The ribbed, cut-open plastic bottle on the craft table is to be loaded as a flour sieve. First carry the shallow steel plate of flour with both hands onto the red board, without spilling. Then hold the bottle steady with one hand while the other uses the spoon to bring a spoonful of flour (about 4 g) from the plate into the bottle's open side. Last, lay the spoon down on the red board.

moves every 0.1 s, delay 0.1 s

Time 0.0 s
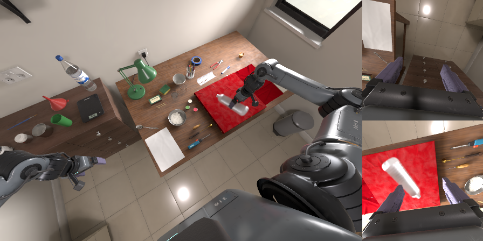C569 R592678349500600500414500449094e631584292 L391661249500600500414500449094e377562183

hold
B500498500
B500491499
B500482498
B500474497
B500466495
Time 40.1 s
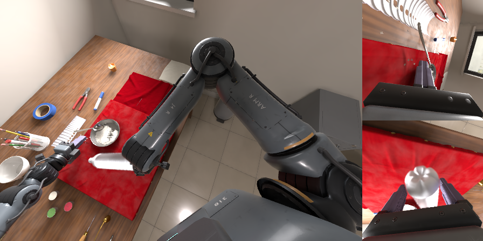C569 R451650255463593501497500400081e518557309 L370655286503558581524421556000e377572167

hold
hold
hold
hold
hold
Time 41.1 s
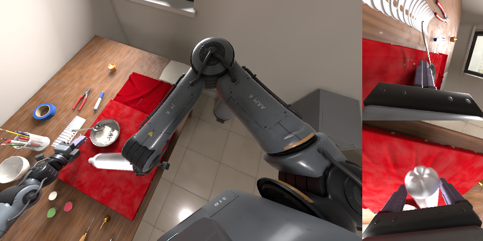C569 R451650255463593501497500400081e518557309 L370655286503558581524421556000e377572167

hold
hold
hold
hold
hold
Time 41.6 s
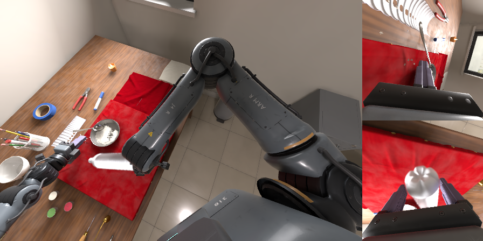C569 R451650255463593501497500400081e518557309 L370655286503558581524421556000e377572167

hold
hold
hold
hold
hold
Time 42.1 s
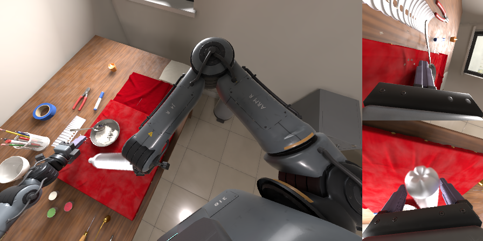C569 R451650255463593501497500400081e518557309 L370655286503558581524421556000e377572167

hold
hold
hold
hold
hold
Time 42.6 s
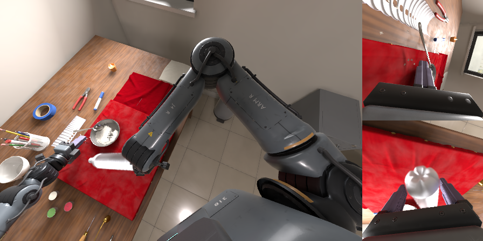C569 R451650255463593501497500400081e518557309 L370655286503558581524421556000e377572167

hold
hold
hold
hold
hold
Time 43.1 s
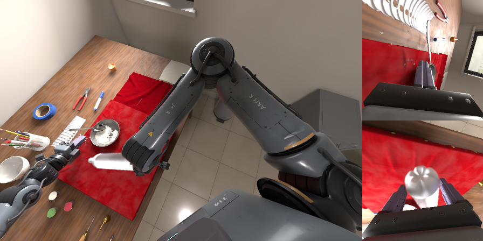C569 R451650255463593501497500400081e518557309 L370655286503558581524421556000e377572167

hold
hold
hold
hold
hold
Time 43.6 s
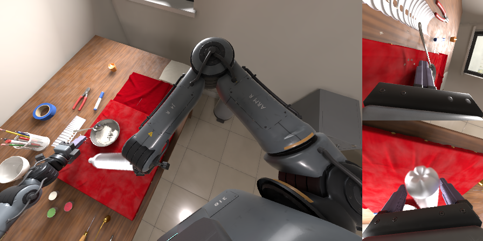C569 R451650255463593501497500400081e518557309 L370655286503558581524421556000e377572167

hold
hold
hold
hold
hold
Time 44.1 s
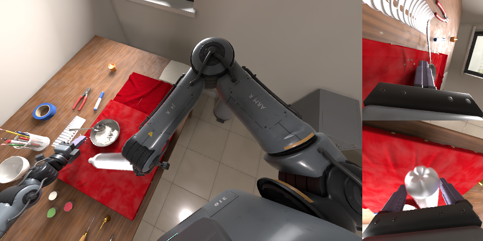C569 R451650255463593501497500400081e518557309 L370655286503558581524421556000e377572167

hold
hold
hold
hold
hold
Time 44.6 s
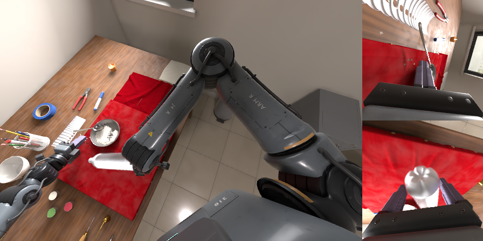C569 R451650255463593501497500400081e518557309 L370655286503558581524421556000e377572167

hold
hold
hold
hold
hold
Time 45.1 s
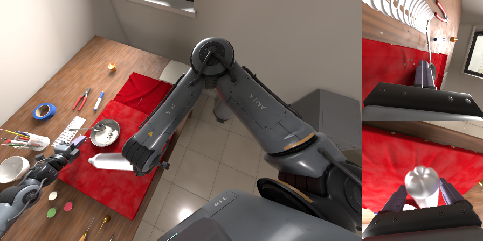C569 R451650255463593501497500400081e518557309 L370655286503558581524421556000e377572167

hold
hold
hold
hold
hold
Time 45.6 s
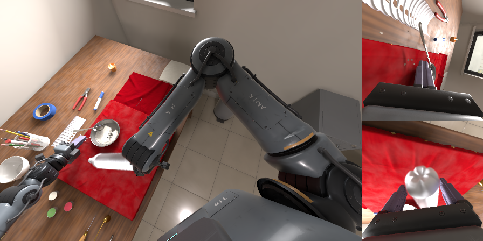C569 R451650255463593501497500400081e518557309 L370655286503558581524421556000e377572167

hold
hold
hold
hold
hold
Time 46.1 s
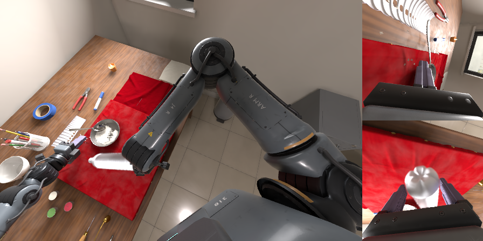C569 R451650255463593501497500400081e518557309 L370655286503558581524421556000e377572167

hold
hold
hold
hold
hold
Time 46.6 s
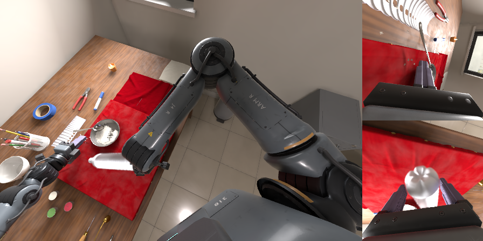C569 R451650255463593501497500400081e518557309 L370655286503558581524421556000e377572167

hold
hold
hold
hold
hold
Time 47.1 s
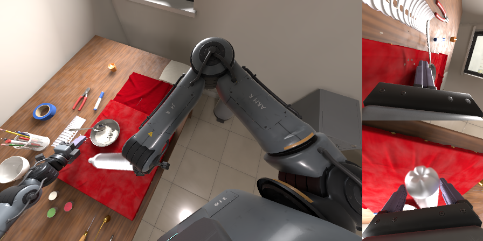C569 R451650255463593501497500400081e518557309 L370655286503558581524421556000e377572167

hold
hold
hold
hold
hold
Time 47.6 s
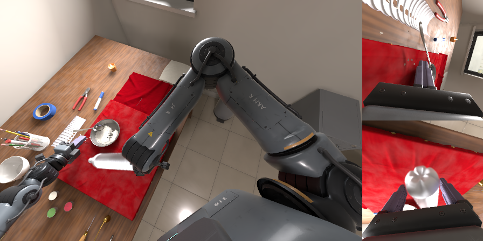C569 R451650255463593501497500400081e518557309 L370655286503558581524421556000e377572167

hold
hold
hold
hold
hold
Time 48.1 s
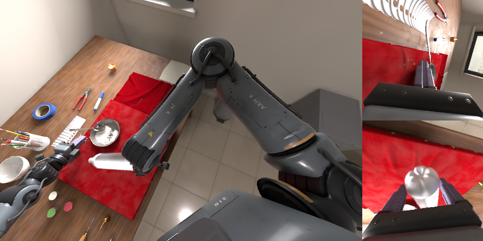C569 R451650255463593501497500400081e518557309 L370655286503558581524421556000e377572167

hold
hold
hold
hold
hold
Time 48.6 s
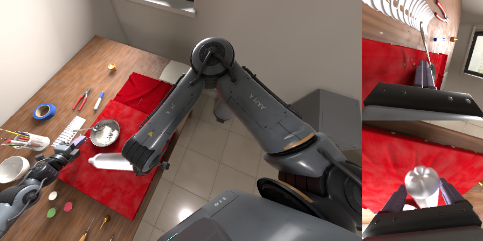C569 R451650255463593501497500400081e518557309 L370655286503558581524421556000e377572167

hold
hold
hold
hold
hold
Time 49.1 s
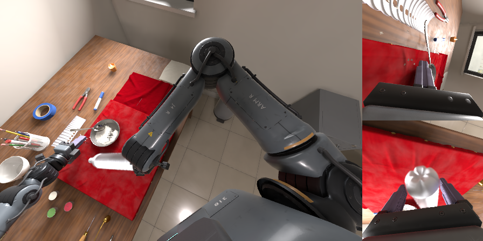C569 R451650255463593501497500400081e518557309 L370655286503558581524421556000e377572167

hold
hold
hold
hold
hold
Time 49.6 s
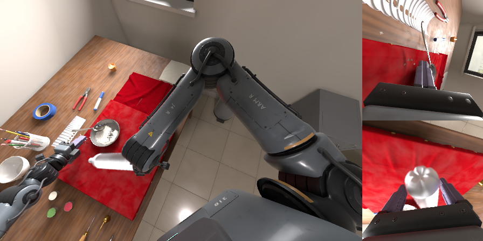C569 R451650255463593501497500400081e518557309 L370655286503558581524421556000e377572167

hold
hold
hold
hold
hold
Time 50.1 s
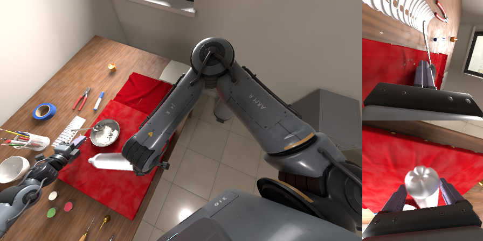C569 R451650255463593501497500400081e518557309 L370655286503558581524421556000e377572167

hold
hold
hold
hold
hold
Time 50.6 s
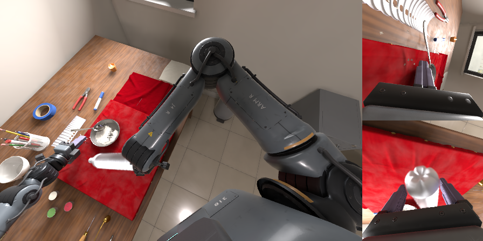C569 R451650255463593501497500400081e518557309 L370655286503558581524421556000e377572167

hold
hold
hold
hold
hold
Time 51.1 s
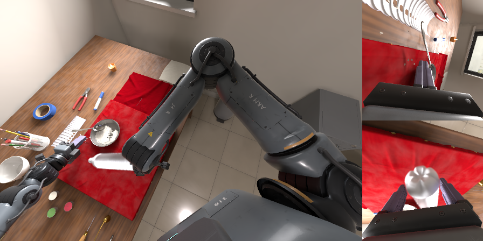C569 R451650255463593501497500400081e518557309 L370655286503558581524421556000e377572167

hold
hold
hold
hold
hold
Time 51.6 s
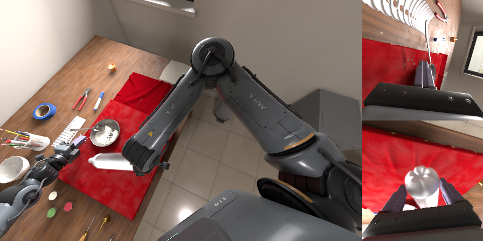C569 R451650255463593501497500400081e518557309 L370655286503558581524421556000e377572167

hold
hold
hold
hold
hold
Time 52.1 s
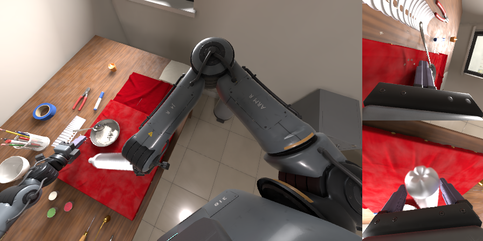C569 R451650255463593501497500400081e518557309 L370655286503558581524421556000e377572167

hold
hold
hold
hold
hold
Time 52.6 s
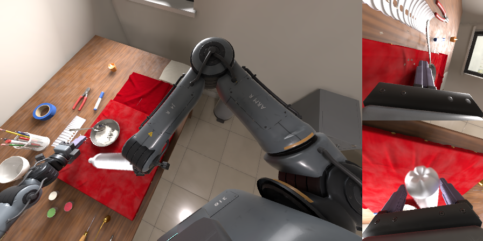C569 R451650255463593501497500400081e518557309 L370655286503558581524421556000e377572167

hold
hold
hold
hold
hold
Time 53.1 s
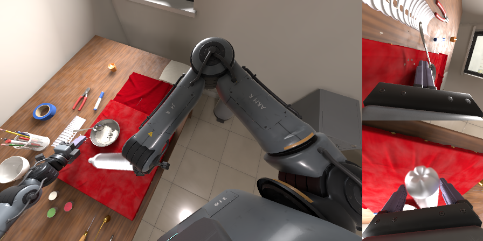C569 R451650255463593501497500400081e518557309 L370655286503558581524421556000e377572167

hold
hold
hold
hold
hold
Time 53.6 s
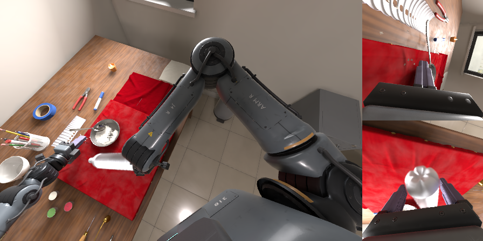C569 R451650255463593501497500400081e518557309 L370655286503558581524421556000e377572167

hold
hold
hold
hold
hold
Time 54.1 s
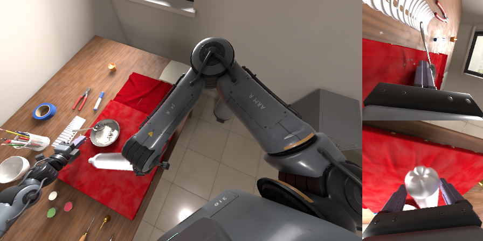C569 R451650255463593501497500400081e518557309 L370655286503558581524421556000e377572167

hold
hold
hold
hold
hold
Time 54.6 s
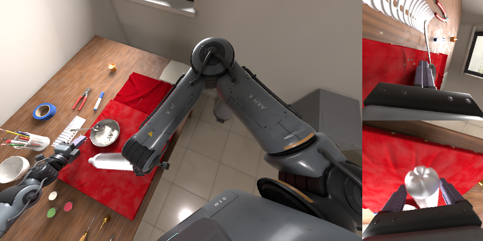C569 R451650255463593501497500400081e518557309 L370655286503558581524421556000e377572167

hold
hold
hold
hold
hold
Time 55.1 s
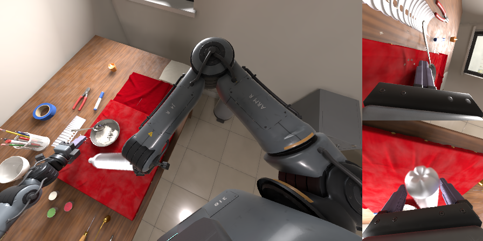C569 R451650255463593501497500400081e518557309 L370655286503558581524421556000e377572167

hold
hold
hold
hold
hold
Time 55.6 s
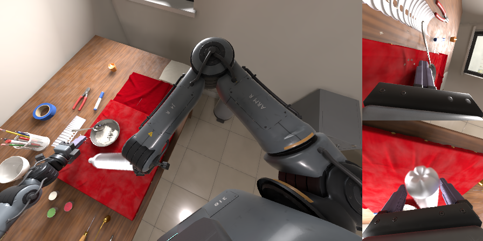C569 R451650255463593501497500400081e518557309 L370655286503558581524421556000e377572167

L500495498497499499500
L499490497494498498510
L498487498490497498506
L496489500486496497508
L495492504484496496500
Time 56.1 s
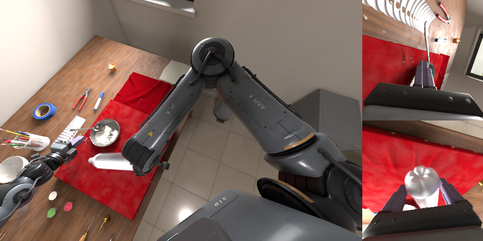C569 R451650255463593501497500400081e518557309 L370652285502565576520425563002e377569167

L494496507484496495505
L493498509484495496500
L493500509483495496513
L493501509483496496500
L493500509483496496505
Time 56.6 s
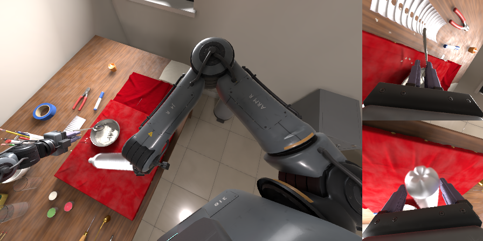C569 R451650255463593501497500400081e518557309 L367650289503585553509447584015e377563183

L493500508483495496500
L493499508484495496504
L494500508484495496500e518492552
L494500508483495496504e525494559
L494499508484496496500
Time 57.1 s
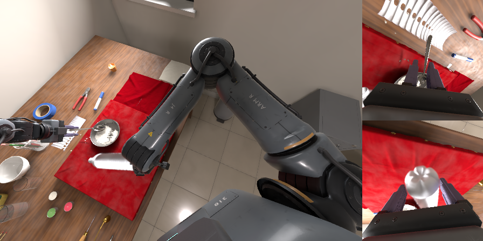C569 R451649255463593501497500400081e518557309 L363650293507596525497475597024e383558209

L494500507485496496500
L495502504488496497500e543518556
L497498506492498499500e536516541
L498497504e522512522
L499498502499500500503
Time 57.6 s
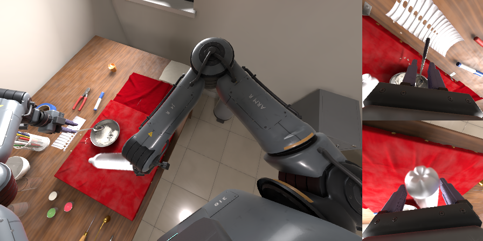C569 R451650255463593501497500400081e518557309 L360650297512599502490499599028e402564239

L499500499
hold
hold
hold
hold
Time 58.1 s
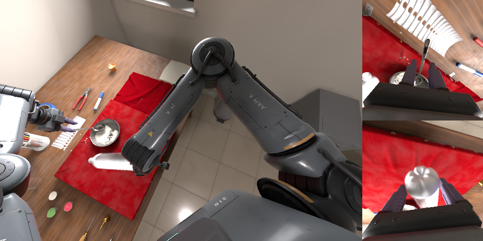C569 R451650255463593501497500400081e518557309 L360649297513599501490500599031e405566241

hold
hold
hold
hold
hold
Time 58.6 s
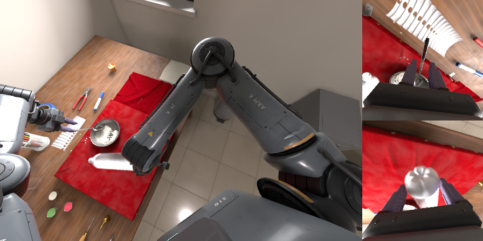C569 R451650255463593501497500400081e518557309 L360649297512599501490500599031e405566241

hold
hold
hold
L500505500
L500512500
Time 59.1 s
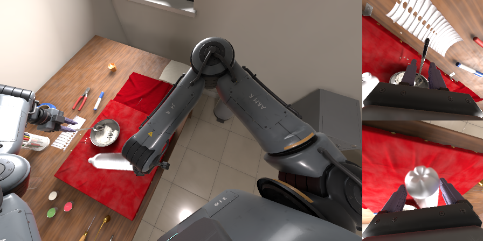C569 R451650255463593501497500400081e518557309 L360649297512599501490500599031e405566241

L500520501500501500500
L500525501500502500500
L501522501
L500516500
L499510501
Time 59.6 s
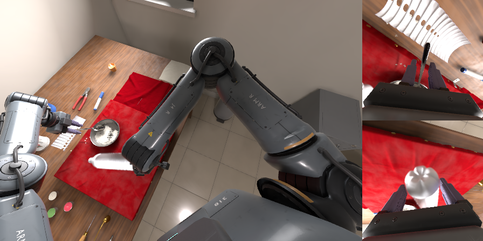C569 R451649255463593501497500400081e518557309 L360659297513599500492501600031e406573242

L499506500
hold
L500501500
hold
L500500500500500500469
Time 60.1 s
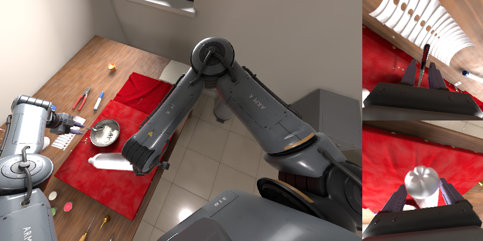C569 R451650255463593501497500400081e518557309 L360662297513599501492500600031e407575242

hold
hold
hold
hold
hold
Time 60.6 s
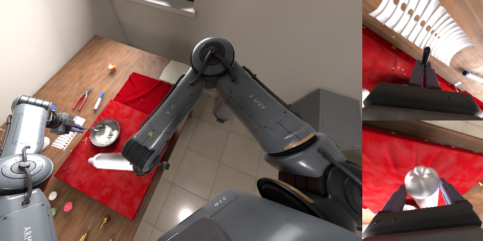C569 R451650255463593501497500400081e518557309 L360662297513599501492500600010e407575242

hold
hold
L500497500
L501494501501500500500
L504490503504502500500
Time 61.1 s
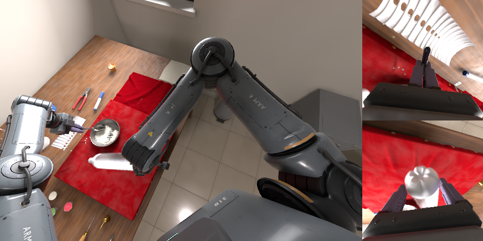C569 R451650255463593501497500400081e518557309 L360661297512599501492500600010e407575242

L507488505508504500500
L508488507511507499500
L508488510513508499500
L509490512515508499500
L509491512515508499500e477501465
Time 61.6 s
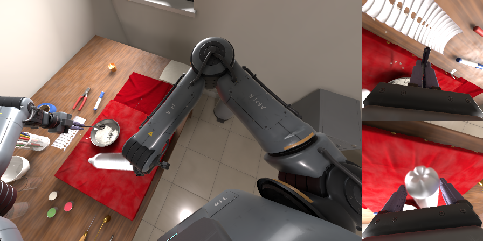C569 R451649255463593501497500400081e519557309 L364656301513598515501485599010e395566230

L509492511515508499500e481504468
L509493510515508499500
L510494510515509499500
L509495510515509499500
L510496510515508499500
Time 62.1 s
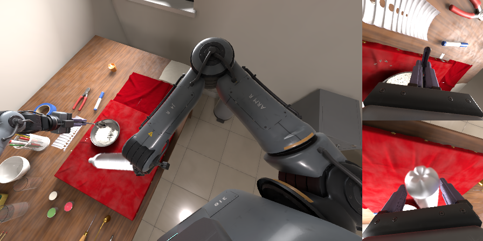C569 R451650255463593501497500400081e518557309 L369652307519590539516458589010e384568213

L510496509515508498500
L510496510515508498500
L510497509514508499500
L511497509514508499500
L510498509515508499500
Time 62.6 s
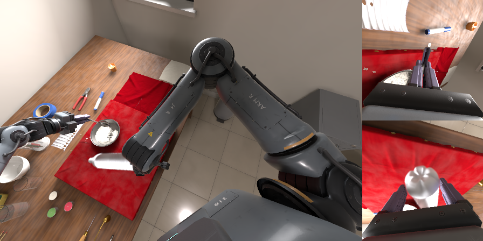C569 R451650255463593501497500400081e518557309 L374650312528576559527435571010e381573203

L510498509515508500500
L509498508513507500500
L507498506510506499500
L504499504507504499500
L502500502
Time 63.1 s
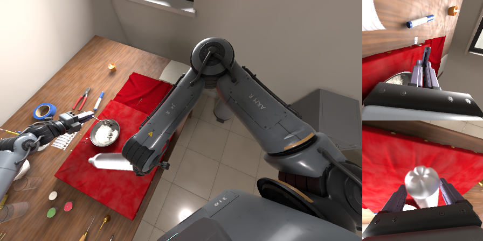C569 R451650255463593501497500400081e518557309 L379648317538559571535420548010e381579200

hold
hold
hold
L488512503501498502500
L477523506501496503500
